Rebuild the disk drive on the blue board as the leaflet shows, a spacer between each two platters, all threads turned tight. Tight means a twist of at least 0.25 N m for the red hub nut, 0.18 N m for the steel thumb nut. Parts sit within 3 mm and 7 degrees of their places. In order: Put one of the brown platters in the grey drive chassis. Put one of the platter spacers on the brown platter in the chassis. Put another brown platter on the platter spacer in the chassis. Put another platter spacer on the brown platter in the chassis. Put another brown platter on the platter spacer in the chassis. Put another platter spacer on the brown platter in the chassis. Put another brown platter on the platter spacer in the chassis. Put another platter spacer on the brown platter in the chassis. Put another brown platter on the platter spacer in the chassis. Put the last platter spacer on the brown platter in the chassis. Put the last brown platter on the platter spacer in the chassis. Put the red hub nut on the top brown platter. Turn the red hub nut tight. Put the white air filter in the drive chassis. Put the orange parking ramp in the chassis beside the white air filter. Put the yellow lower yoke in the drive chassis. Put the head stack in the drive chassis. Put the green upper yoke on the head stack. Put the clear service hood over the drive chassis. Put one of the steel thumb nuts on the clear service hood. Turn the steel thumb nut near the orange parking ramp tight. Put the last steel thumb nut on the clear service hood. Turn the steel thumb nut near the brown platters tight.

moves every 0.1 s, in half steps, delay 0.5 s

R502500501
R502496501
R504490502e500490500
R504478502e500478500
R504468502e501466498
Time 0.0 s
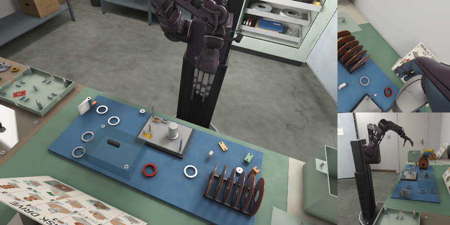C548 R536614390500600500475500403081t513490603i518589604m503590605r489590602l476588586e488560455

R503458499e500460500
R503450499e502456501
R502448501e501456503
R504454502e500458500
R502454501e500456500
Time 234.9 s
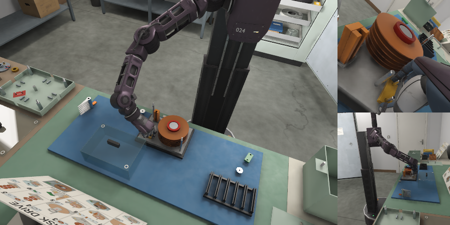C548 R485687390502600501593499462025t513514604i513566605m505538553r492535547l482535543e483610449

Rt500497500
R502484501
R502460501
R502432501m500499503r500500501l500499502
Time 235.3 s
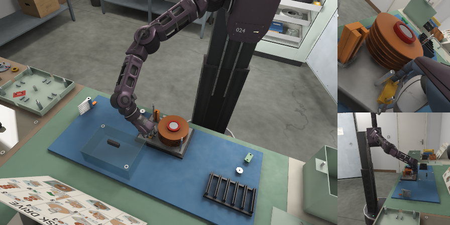C548 R485687390501600501593499462029t513512604i513569605m505538553r492535547l482535543e483610448

R502410501t500501500m500500505r500499505l500498505
R504412502m500500505l500499503
R504430502m500500505r500499503
R504458502m500499504r500500502l500500501
R502480501m500499503
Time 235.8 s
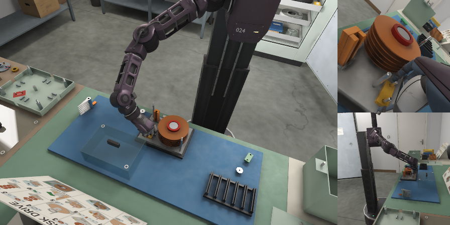C548 R484684390501600501593499462034t513507604i513571605m505538553r492535547l482535543e481608450

Rm500500502r500500502
Rr500500502l501500501
R502500501l501500501
Rr500500502l500500501 B501500495
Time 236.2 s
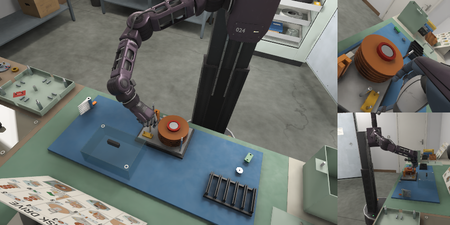C548 R485667390501600500593499462033t513508604i513571605m505537559r492534552l482533546e475600456

Rr500500501l500500501 B504499482
Rl500500501 B508499464
Rl500500501 B512498449
B514497439
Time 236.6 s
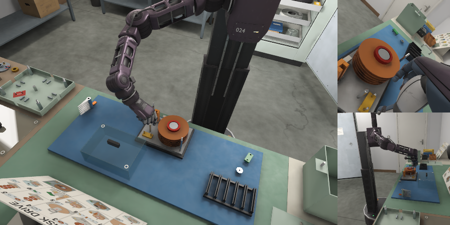C548 R485665390501600501593499462033t513508604i513571605m505537562r492534554l482533548e475599456

B514497438
B512498446
Rl501500501 B509498458
B505499477
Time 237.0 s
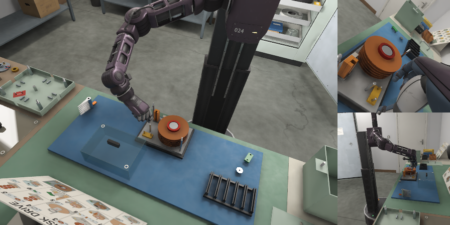C548 R479665394501600501591499458033t513508604i513571605m505537562r492534555l482533549e473599460

hold
hold
hold
hold
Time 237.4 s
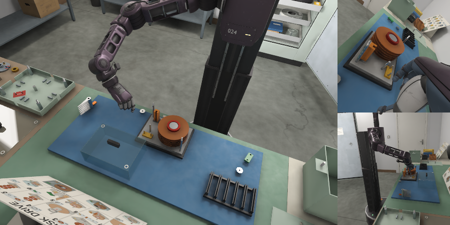C548 R462665408502600500582499443033t513508604i513571605m505537562r492534555l482533549e467599475

hold
hold
Rt500497501i501503501m500500505
Rt500492501i503510501m499505521
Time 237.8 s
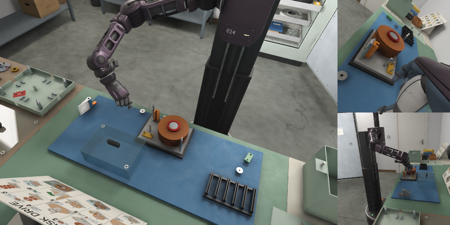C548 R459665412502600500580499439033t513508604i513571605m505537562r492534555l482533550e466599479

Rt500486500i505515500m499526538
Rt500485498i505514498m499548536
Rt500489498i505509498m499543522
Ri503504499m502530505
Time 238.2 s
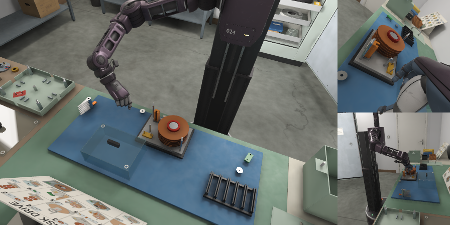C548 R458665412502600500580499440033t513508604i513571605m505537562r492534555l482533550e466599479

Rm502513500
hold
R500498500503504499500t500506501i500494501m501492500
R492498503515518501500t500511501i500488501m500489500
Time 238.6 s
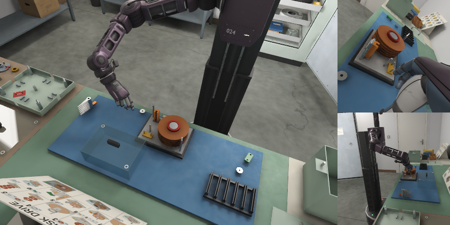C548 R459665412502600500580499440072t513493604i518587605m503569604r492534555l482533550e466599479

R483498503529532500500t500515501i500487501m500489500
R476498504538542500500t500512500i500489500m500489500
R471498504541548502500t500512500i500489500m500488500
R469498505540552504500t500514500i500490500m500488500
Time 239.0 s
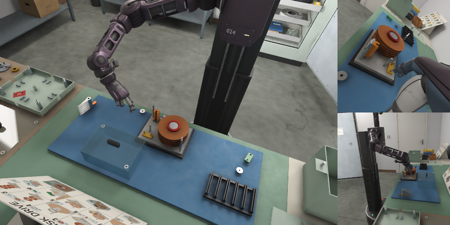C548 R459665412502600500580499439081t513490603i520589604m505589606r492534555l482533550e466599479

R471498506538554505500t500506500i500489500m500489500
R470496508537554506500t500504500i500495500m500494500
R470498508535554510500t500503500i500496500m500496500
R470498508532554511500
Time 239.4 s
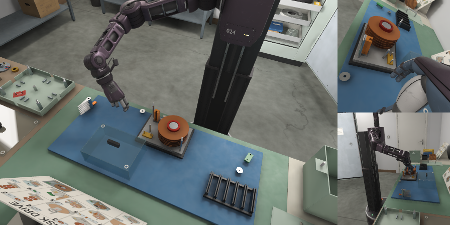C548 R454665414504598521563513424056t513505605i520573606m505574606r492534555l482533550e466598476

R470498508529556514500i500497499m500498499
R469498510525558517500t500507499i499495499m500496499r500500498l500500498
R470498512525558518500t500501500i500500499m500501500r500499500l500499500e500486487
R470496512522558519500i500502500r500500501
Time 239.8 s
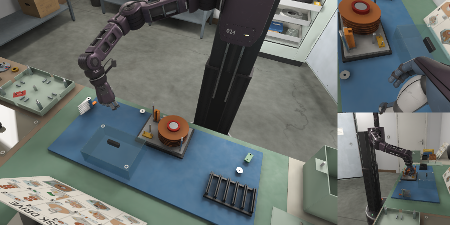C548 R448665416514589543530538412036t513514605i520563606m505562606r492534555l482533550e467597470

R470496512519558520500m500502500r500500501l500500501
R470498512516560523500
R470496512512558526500
R469494514511558528500
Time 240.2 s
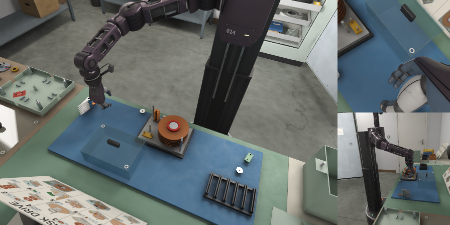C548 R441664418525581553490556418027t513519604i520559605m505559605r492534555l482533549e467596466

R471496515509558528500
R472496513503558530500
R472494513500556533500
R473494516497556534500
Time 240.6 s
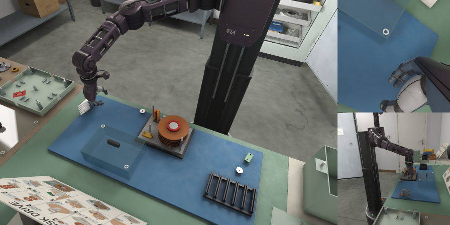C548 R436664420535579551455562435031t513518605i520561605m505561605r492534556l482533550e467593464

R473494516494556535500
R473496516492556536500
R473496514489554537500e496494513
R475496515486552538500e497494516
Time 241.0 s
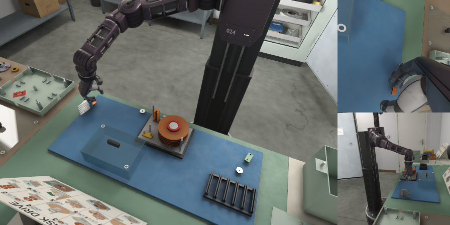C548 R429664422538583541423552465031t513518605i520561605m505561605r492534556l482533550e467592466

R475494515482550538500e498494519
R475494515479548539500
R477498516478544541500
R480510515478540536500
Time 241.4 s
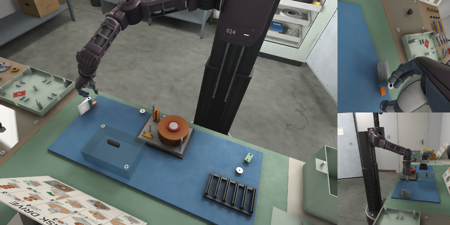C548 R422663425529593524405530498031t513518605i520561605m505561605r492534556l482533550e466591470

R483524512481534531500
R490538506489520519500
R497544501496508509500
R501528498
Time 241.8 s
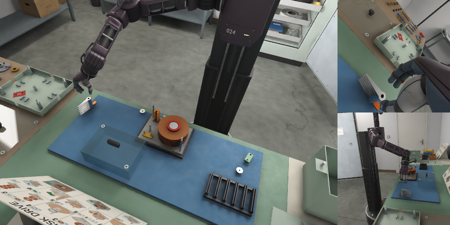C548 R415662427504600503406503535031t513518605i520561605m505561605r492534556l482533550e465590473

R503510499
hold
R504498502
R504502502
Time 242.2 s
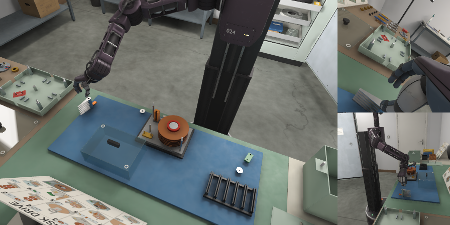C548 R411668429486599493415492553031t513518605i520561605m505561605r492534556l482533550e466594473

R502518501
R502534501
R502538501
R503534499
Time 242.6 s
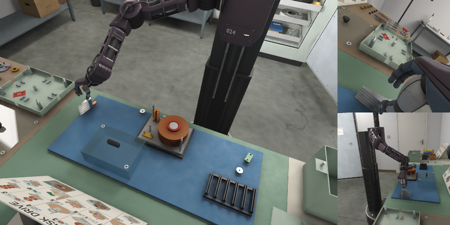C548 R411671429485599493416491553031t513518605i520561605m505561605r492534556l482533550e466596471

R504530500
R504526502
hold
R502504501
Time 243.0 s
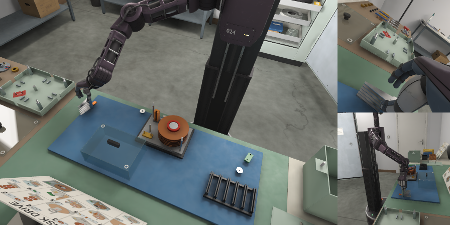C548 R411675429485599493416491553031t513518605i520561605m505561605r492534556l482533550e467598470

hold
hold
Rt500506500i500496500m500496500
hold
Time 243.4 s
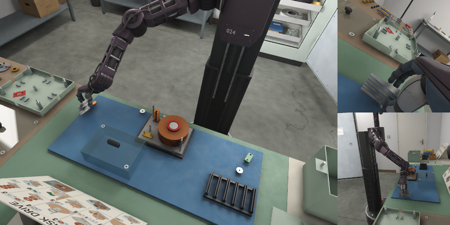C548 R411682429485599493416491553031t513518605i520561605m505561605r492534556l482533550e469603467

Rt500506499i500496500m500496500
Rt500505499i500496500m500496500
Rt500504500i500496500m500496500
Ri500496500m500496500
Rt500502500i500496500m500495500
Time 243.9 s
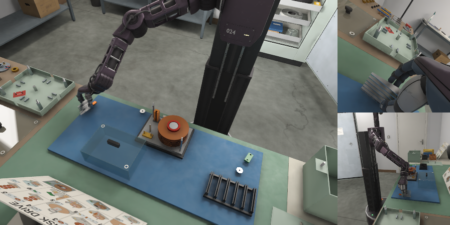C548 R411682429485599493416491553029t513519605i520561605m505560605r492534556l482533550e470603466

Rt500504500i500496500m500495500
Ri500496500m500495500
Rt500504500i500496500m500495500
Rt500499500i500496500m499500500
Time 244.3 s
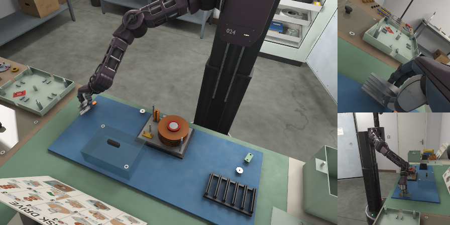C548 R411682429485599493416491553017t513526604i520555605m505555605r492534556l482533550e470603466

Ri500495500m500501500
R504498500t500504499i500499500m500498499
Rt500510497i499499499m500495498r500500498l500500499
Rt501515495i499498498m500493497l500500498
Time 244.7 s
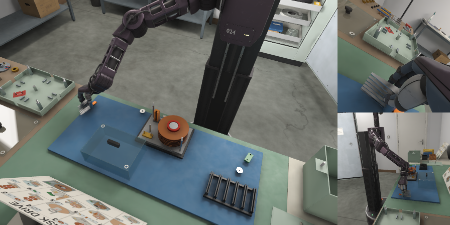C548 R411682429485599493416491553009t513529604i520551605m505550605r492534556l482533550e470603466

Rt501513496i499496498r500500497l501500498
Rt501511496i499495498l501500498
Rr500500498l501500498
Rr500500498l500500498
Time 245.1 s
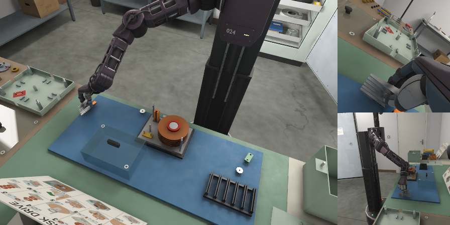C548 R411682429485599493416491553008t513528605i520547606m505549605r492534556l482533550e470603466

Rr500500498l500500498
hold
R503492499r500500498l500500498
R505472498502496496500
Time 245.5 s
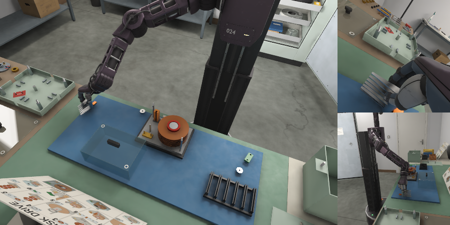C548 R411682429485599493416491553004t513531604i520548605m506548605r492534553l483533548e470603466

R512452497504490491500
R524454491509476482500r500501498l500501499
R533466487516464472500e488468516
R540476481518456467500e491472505
R545482479519450465500
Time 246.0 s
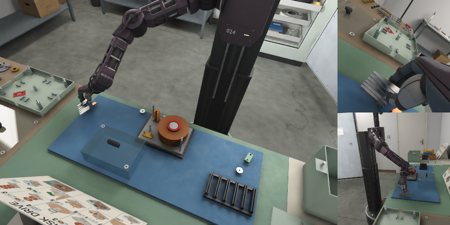C548 R411682429485599493416491553004t513531604i520548605m506548605r492533550l482533545e470603466

R548486479517448464500
R548486479517446464500t500510497m499493497r499501499l500501499
R548486479515446465500
R548486479512444466500
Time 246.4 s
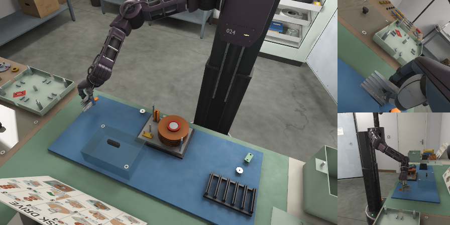C548 R416673427501600500406501535004t513532604i520548605m506548605r492534548l482534544e467596471

R550486479508442469500
R550486479507442470500
R550486479505440471500
R551486478500440471500
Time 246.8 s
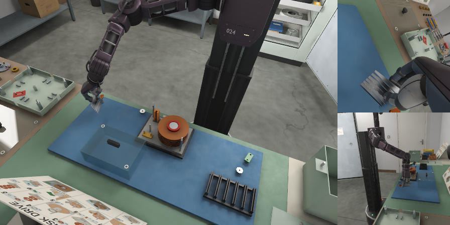C548 R425671423521597515402520505004t513532604i520548605m506548605r492535548l482534543e466593471

R552486480498440472500
R553486481497440474500e500494491
R553486481494440475500
R554486479491440476500
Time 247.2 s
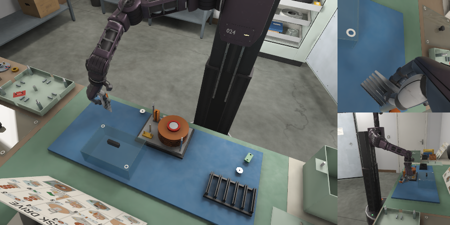C548 R435668419532589533415542469004t513531604i520548605m505548605r491535547l482535543e466592470

R553486481489440477500
R552484483486440478500
R554484484483440481500
R554484484480440482500
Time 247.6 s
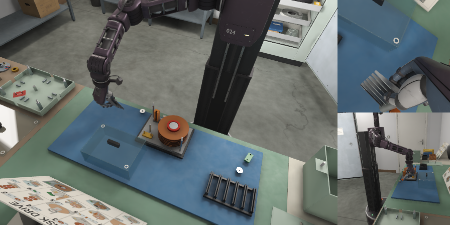C548 R447665415531582548450557435004t513531604i520548605m505548605r491535547l482535543e466591469

R554484484478442481500
R554484484475442482500
R554484484472442484500
R553484486471444486500e500504504
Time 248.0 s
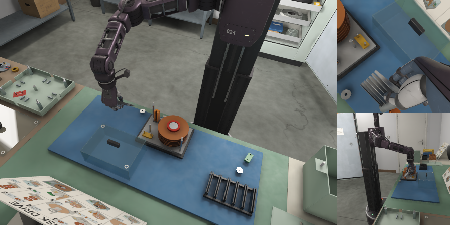C548 R456663412523582552487556418004t513531604i520548605m505548605r491535547l482535543e466592468

R553484486469446485500e500502504
R556484485467446486500e500502504
R553484486464448487500
R553484486461450488500
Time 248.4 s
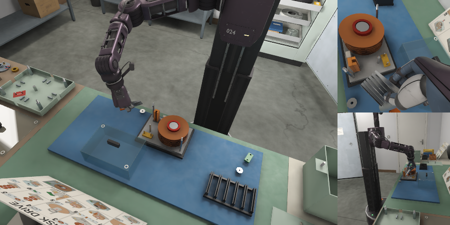C548 R467659407512588545535539415004t513531604i520548605m505548605r491535547l482535543e466593468

R550488488461452488500
R545498488465458490500
R532516493475472492500
R520528496487484496500
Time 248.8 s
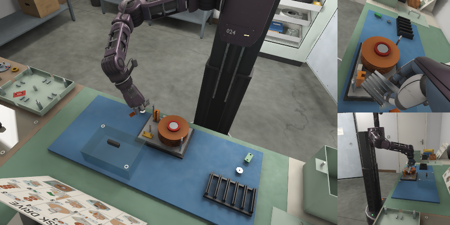C548 R478657403506596527569516429004t513531604i520548605m505547605r491535547l482535543e466594469

R507520499
R504508500498498499500
hold
hold
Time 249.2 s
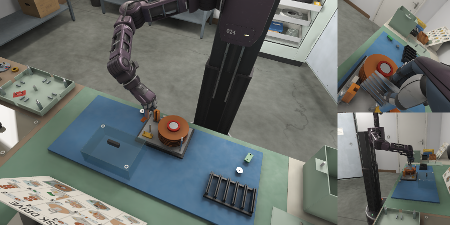C548 R488656400508600504588494453004t513531604i520548605m505547605r491535547l482535543e467596470

R502500501498494504500
R502502501496488505500
R503504504494488504500
R503506504495488502500
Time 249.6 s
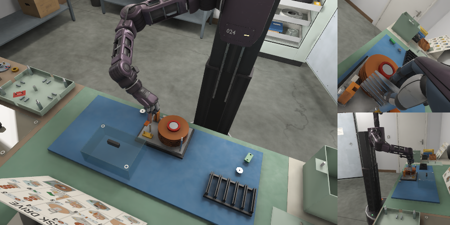C548 R489659400510600501590491458004t513531604i520548605m505547605r491535547l482535543e468599470

R501512503
R502518501
R505514504
R507506508
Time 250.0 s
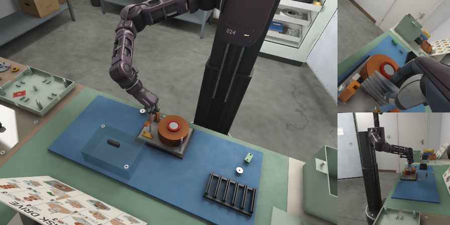C548 R489660400508600499593492463004t513531604i520548605m505547605r491535547l482535543e468600469

R506502507t499510497r500501500
R503504504
R502510501
R502512501
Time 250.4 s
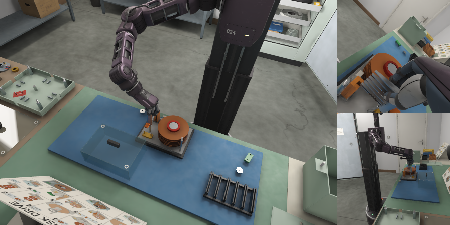C548 R489662400508600497594492467004t513531604i520548605m505547605r491535547l482535543e468601469

R504508502
hold
hold
hold
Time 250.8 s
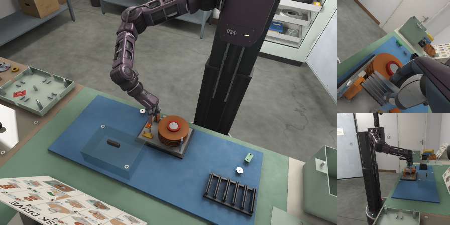C548 R489664401508600497594492467004t513531604i519548605m505548605r491536547l482535543e468601469

R502522501
R502546501
R503556499
R503548499
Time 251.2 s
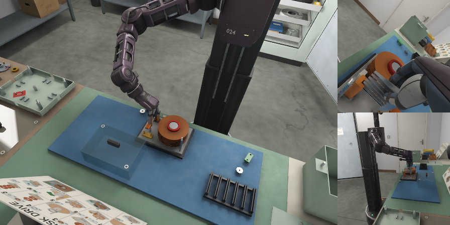C548 R489666401508600497594492467004t513531604i519548605m505547605r491536547l482535543e469602469

R502528501499500502500e505508489
R504510502
hold
hold
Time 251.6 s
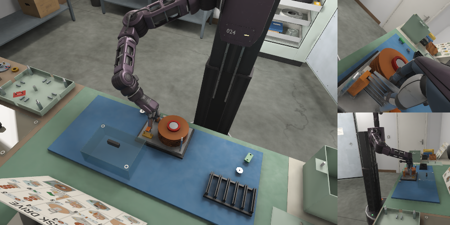C548 R489672401508600497594492467004t513531604i519548605m505547605r491536547l482535543e470605468

R502500501t500508497i500497499m500496498
Rt500503499i500499499m500498499
Rt500499500i500501500m500501500
Rt500497500i500503500m500503500
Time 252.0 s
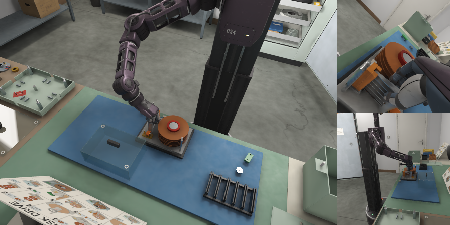C548 R489677401507600497594492467004t513531604i519548605m505547605r491536547l482535543e471607466

Rt500495500i500505500m500505500
Rt500494500i500506500m500507500r500500503l500499503
Ri500504500m500505500r500499503
Rr500498506l501498505
R503496499i500500501l500500503
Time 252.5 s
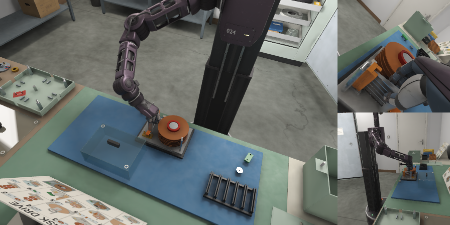C548 R489677401507600497594492467005t513530604i520549605m505548605r491536547l482535543e471607466

R504478500m500502501r500500503
R504458500m500503501r500500502l500500501
R502440501m500501501r500500502l500500501
R500434500
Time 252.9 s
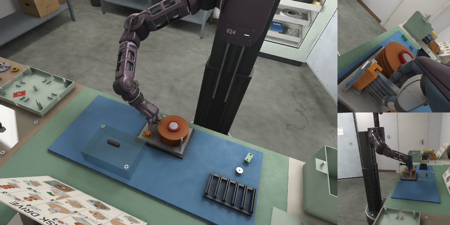C548 R489677401507600497594492467015t513525604i520554605m505553605r491536549l482534544e471607466

R502442501m500499500l501500501
R503458499
R503478499
hold
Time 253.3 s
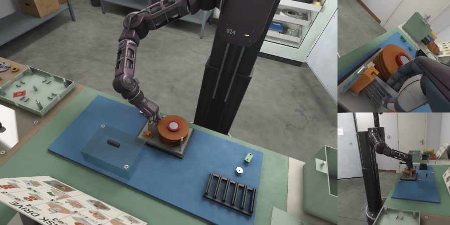C548 R489673401507600497594492467019t513524604i520555606m505555605r491534554l481534548e470605468

Rl500499501
hold
B500500501
B498500510
